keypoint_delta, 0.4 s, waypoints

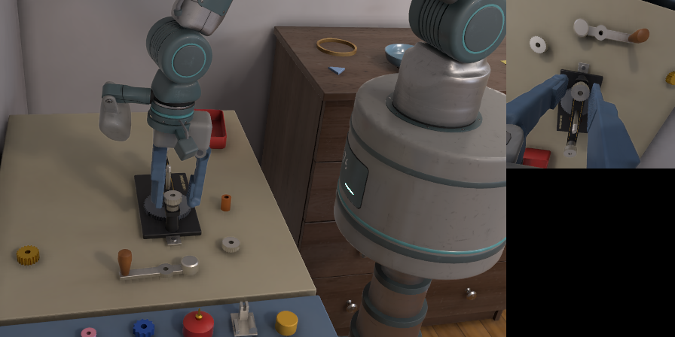R -88 580 834, -7 100 -1, -99 -7 -13, 38. Base. Camera 652, 5 52 85, 100 -10 0

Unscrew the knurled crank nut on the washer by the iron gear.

R502500506478498480529501545
